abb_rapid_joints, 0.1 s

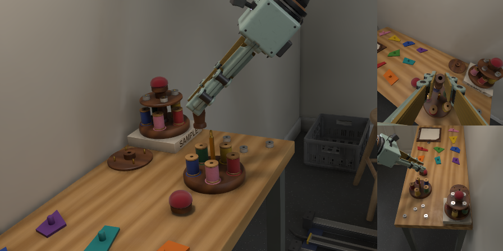R joints 30 48 108 -120 27 -30, 779 -586 192, 30 -63 -72, -91 -42 -1, 25. Torso joints 160. Camera 1490 -179 487, -78 -48 -39, -49 87 -9
MoveAbsJ [29.9,48.3,107.5,-119.8,27.1,-29.9], vmax, fine, tool0;
g_MoveTo 25.3;
Set_torso [159.8];

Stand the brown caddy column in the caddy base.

MoveAbsJ [29.1,47.6,109.4,-117.9,28.1,-29.9], vmax, fine, tool0;
g_MoveTo 15.8;
